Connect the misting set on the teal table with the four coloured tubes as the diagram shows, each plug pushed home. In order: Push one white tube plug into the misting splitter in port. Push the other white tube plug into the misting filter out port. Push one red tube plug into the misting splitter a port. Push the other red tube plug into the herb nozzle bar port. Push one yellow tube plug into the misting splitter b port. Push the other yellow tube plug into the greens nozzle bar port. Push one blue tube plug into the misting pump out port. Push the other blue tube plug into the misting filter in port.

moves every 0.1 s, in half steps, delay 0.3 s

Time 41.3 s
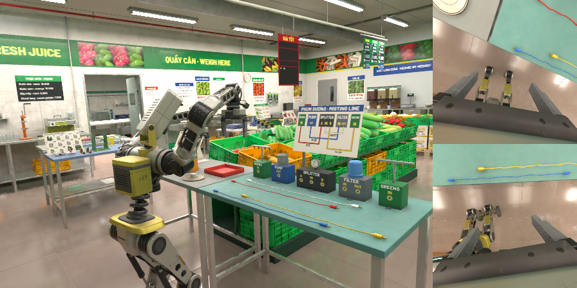C509 R519544590500600500577500436110e484513532 L472571673500600500577500436110e405530696

hold
R500494500 L500494500
R500482500e500482500 L500482500e500482500
R500466500e500464500 L500466500e500464500
R500454500e500456500 L500454500e500456500
R500448500e499456504 L500448500e501456498
R500454500e499458502 L500456500e501458498
R500460500e500460500 L500460500e500460500
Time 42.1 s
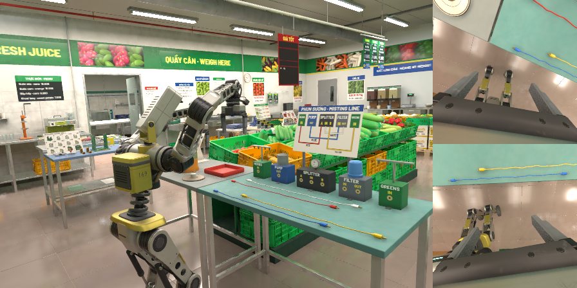C509 R519537590500600500577500436110e484507532 L472564673500600500577500436110e405523695

R500462500e500460500 L500460500e500460500
R500468500e501462498 L500466500e499462502
R500482500e502472494 L500482500e499472504
hold
hold
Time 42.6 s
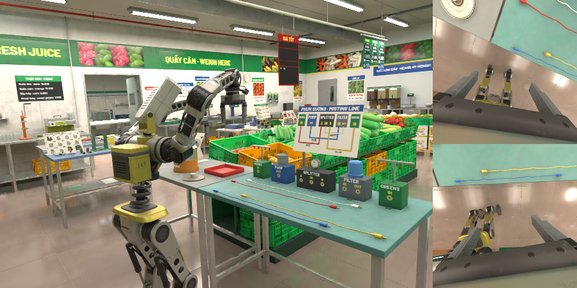C509 R519526590500600500577500436110e484497532 L472553673500600500577500436110e405514695

hold
hold
hold
B500500499
B500500495
B500500490
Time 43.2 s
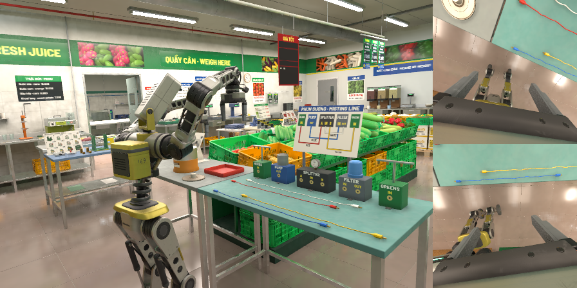C509 R519525590500600500577500436110e484494532 L472552673500600500577500436110e405511696

B500500484
B500500479
B500500474
R501500498 B500500469
B500500464
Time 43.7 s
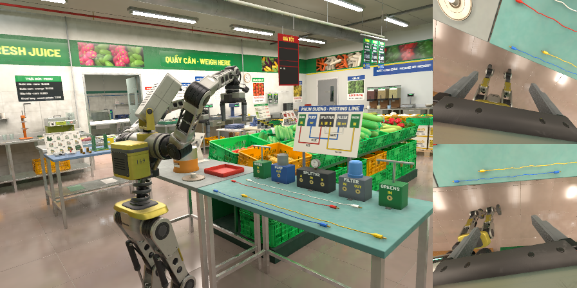C509 R519525585500600500574500432110e481494528 L476552670500600500574500432110e410511696

B500500460
L501500498 B500500456
B500500451
R498500499 B500500447
B500500443
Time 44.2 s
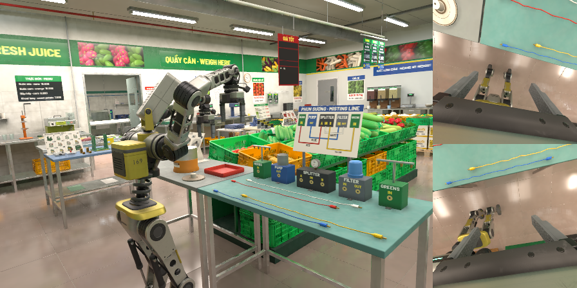C509 R517525571500600500565500424110e473494520 L484552661500600500565500424110e420511695

B500500439
B500500435
B500500432
B500500429
B500500427
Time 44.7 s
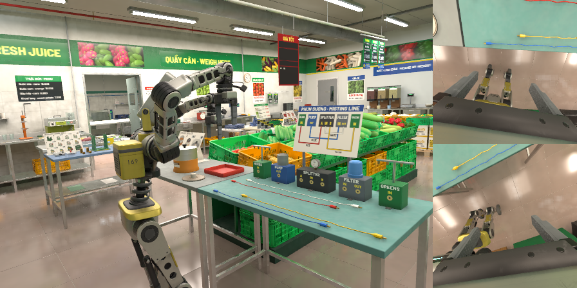C509 R507525545500600500544500410110e451494505 L497552640500600500544500410110e445511687

B500500424
L501500498 B500500422
B500500420
R499500497 B500500418
B500500417
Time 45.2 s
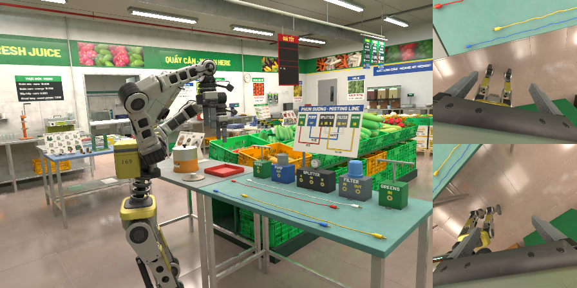C509 R488525518500600500517500401110e423494496 L506552612500600500517500401110e469511673

B500500416
B500500415
B500500415
B500500415
B500500415
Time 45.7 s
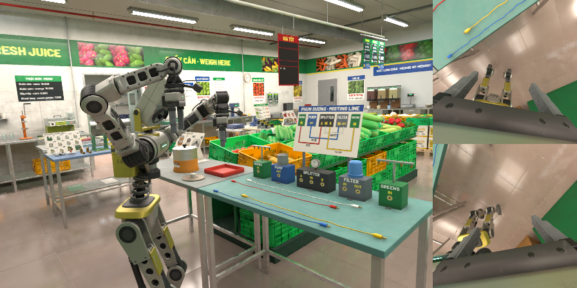C509 R462525498500600500488500401110e397494495 L506552583500600500488500401110e486511654

B500500415
B500500416
B500500418
B500500419
B500500421
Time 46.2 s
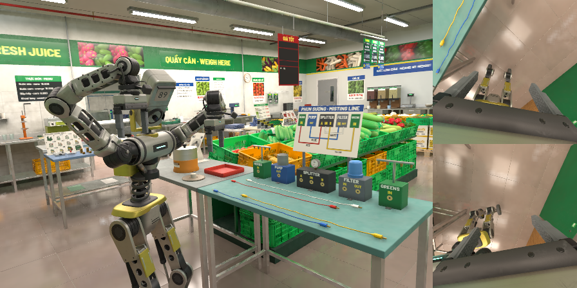C509 R427525485500600500457500410110e365494503 L496552551500600500457500410110e500511625

B500500423
B500500426
R502498501 B500500428
B500500431
B500500434
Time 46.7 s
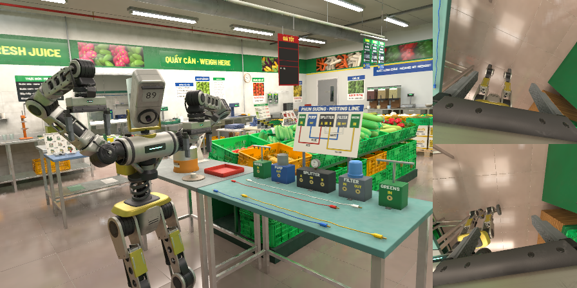C509 R392525484500600500432500427110e338494520 L478552527500600500432500427110e504511595

L502500501 B500500438
B500500442
B500500445
B500500449
B500500454
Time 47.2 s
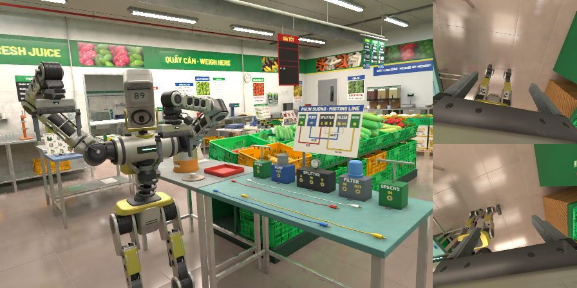C509 R364525491500600500416500446110e321494540 L458552511500600500416500446110e500511570

B500500458
B500500463
B500500468
R503500499 B500500472
L502500501 B500500477
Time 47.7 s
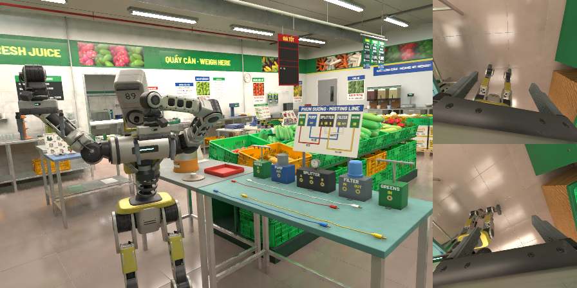C509 R345525501500600500407500464110e310494560 L440552502500600500407500464110e492511550

B500500483
B500500488
B500500492
B500500498
B502500504
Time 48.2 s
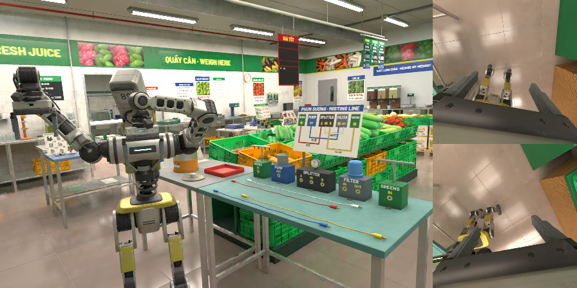C509 R338525506500600500404500471110e308494567 L433552500500600500404500471110e489511544

B504500509
B507500515
B509500521
R503500499 L502500501 B512500526
B515501531
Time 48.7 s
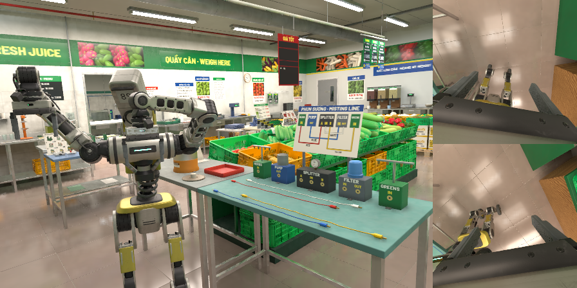C509 R339525504500600500405500470110e308494566 L434552499500600500405500470110e489511544

B517501536
L503500499 B519501542
B521501547
R501500498 B523501551
B525501555
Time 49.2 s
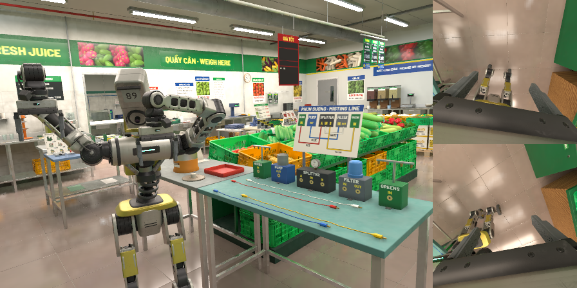C509 R355525488500600500410500457110e317494544 L451552496500600500410500457110e499511547

B528501560
B530501564
B531502567
B532503571
B533503574
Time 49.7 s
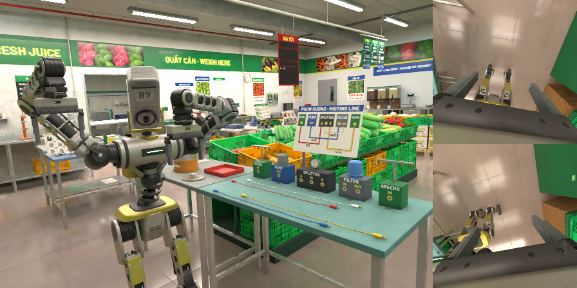C509 R386525466500600500421500439110e336494513 L477552495500600500421500439110e513511556

R502500501 B535502576
L502500501 B536502578
B537503581
B537503583
B538503584
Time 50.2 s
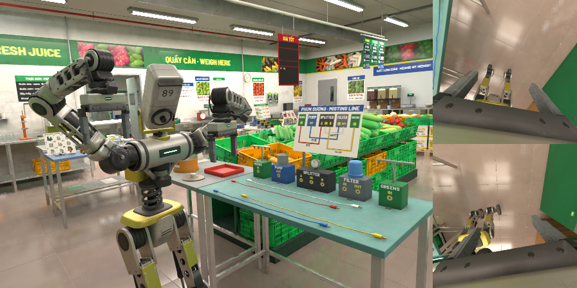C509 R432525448500600500442500419110e371494479 L511552502500600500442500419110e529511571

B538503584
B539503584
R501500503 B539503584
B538503585
B538503584
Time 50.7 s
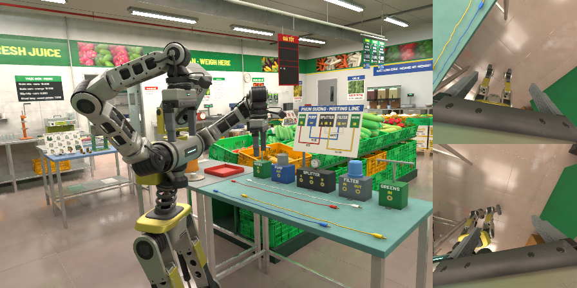C509 R481525445500600500467500406110e409494459 L542552519500600500467500406110e538511588

B538503583
B537503581
B536502579
B535502577
B534502574
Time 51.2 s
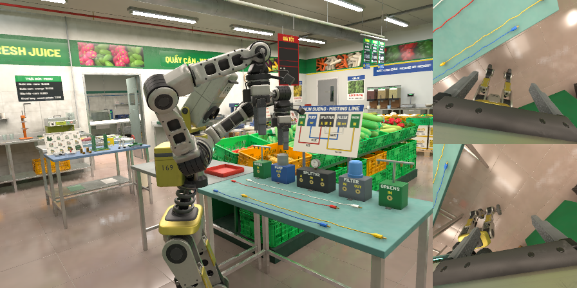C509 R535525458500600500499500400110e462494448 L569552547500600500499500400110e544511611

B532503571
B531502568
B530502565
R499500497 B528501561
B526501557
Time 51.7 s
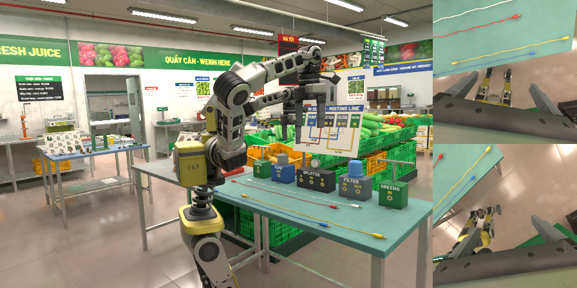C509 R577525483500600500527500404110e511494453 L584552579500600500527500404110e542511633

B524501553
B522501548
L501500498 B519501543
B517501538
B515501533
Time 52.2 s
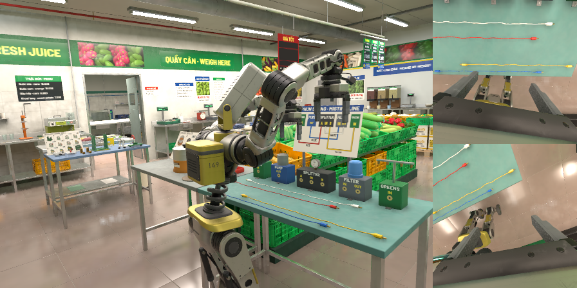C509 R603525510500600500548500412110e547494467 L590552605500600500548500412110e536511649

B513500528
B510500522
R499500497 B507500516
L499500497 B505500511
hold
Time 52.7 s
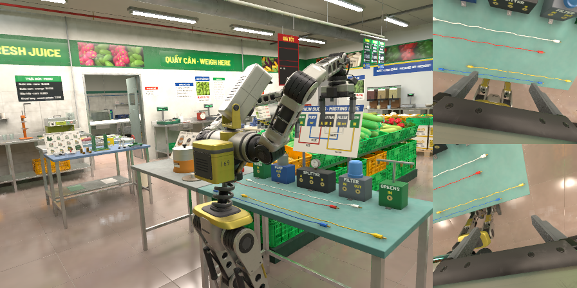C509 R616525529500600500559500419110e566494480 L590552621500600500559500419110e531511658

hold
R499500497
hold
hold
hold
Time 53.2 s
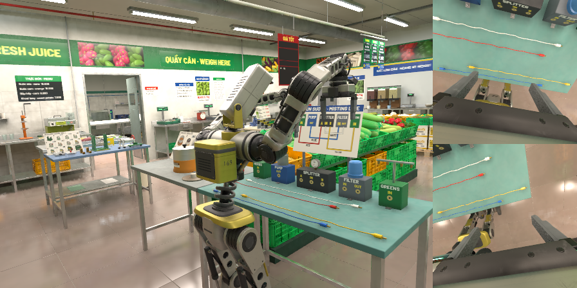C509 R618525532500600500561500421110e571494483 L590552623500600500561500421110e529511660

hold
hold
R501502496500502500500
R505508487500506500500
R512518472500514500500e503518480
R518530455500524500500e506532466
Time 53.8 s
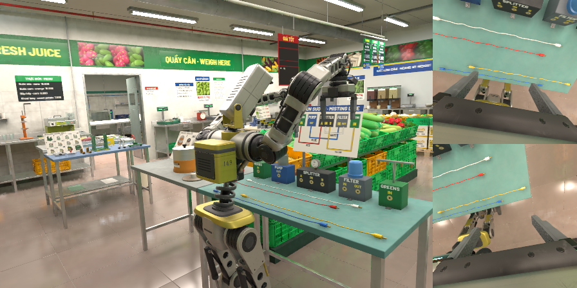C509 R618525532500600500560500420110e571494482 L590552623500600500561500421110e529511660

R523544442500532500500e507544456
R525560437500536500500e511556451
R526576439500538500500e516568448
R528590446497540501500e524580451
R529600459496540501500e534588459
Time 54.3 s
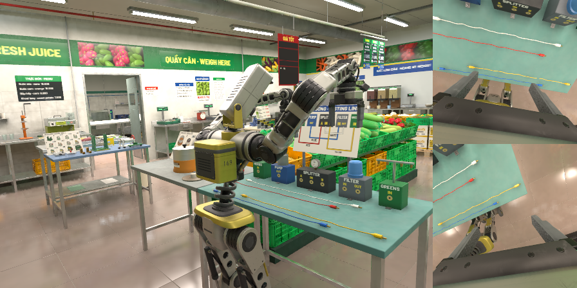C509 R622533521500600500543500410110e572501476 L590552623500600500561500421110e529511660

R529606478494536500500e540592470
R529606502495532496500e549598481
R529602527494526492500e555596494
R527590550492520487500e562588509
R525576566493516483500e568580524
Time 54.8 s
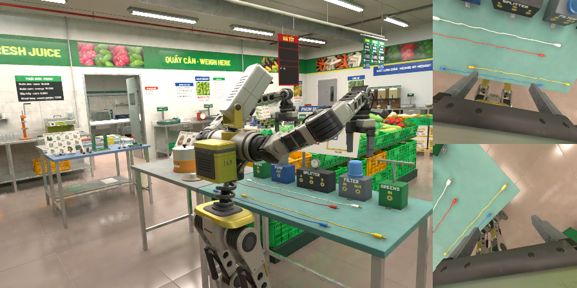C509 R631563511500600498505498400110e582529463 L590552623500600500561500421110e529511660

R523558578495512477500e568564537
R519540585497508473500
R514526588501504473500e557538548
R511512584504502472500e549522547 Le497496501
R508502575503500473500e544510543
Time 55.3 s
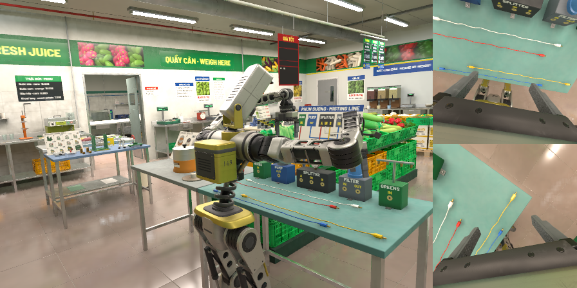C509 R637581527515598492491493401110e597546468 L590552623500600500561500421110e529511660

R505496563504498476500e537506540
R502496547504498482500e525502530
R500496530505500487500e514500520
R499498515
hold
